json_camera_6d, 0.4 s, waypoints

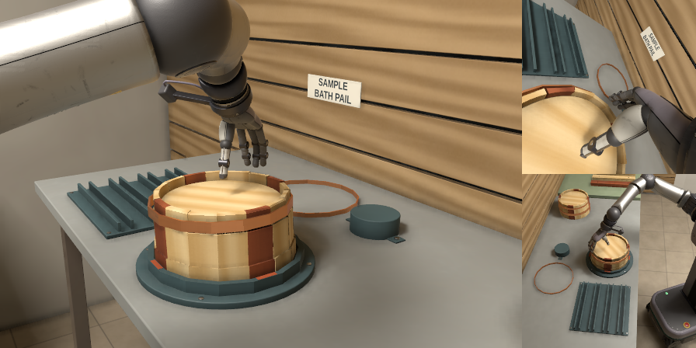R -38 -12 881, -2 97 25, 41 -22 89, 81, tips 13 -11 103, 18 89 104, 3 90 105, -11 90 102. Base. Camera 380, 0 -96 -29
{"arm": {"position": [-0.038, -0.012, 0.881], "rotation": [-0.914, -0.122, 0.388, 0.406, -0.216, 0.888], "gripper": 0.081, "thumb": [0.013, -0.011, 0.103], "index": [0.018, 0.089, 0.104], "middle": [0.003, 0.090, 0.105], "ring": [-0.011, 0.090, 0.102]}, "base": [0.000, 0.000, 0.000]}

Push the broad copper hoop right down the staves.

{"arm": {"position": [-0.072, -0.016, 0.885], "rotation": [-0.995, 0.026, -0.101, -0.104, -0.279, 0.955], "gripper": 0.081, "thumb": [0.013, -0.011, 0.104], "index": [0.018, 0.090, 0.104], "middle": [0.004, 0.090, 0.105], "ring": [-0.010, 0.090, 0.102]}, "base": [0.000, 0.000, 0.000]}
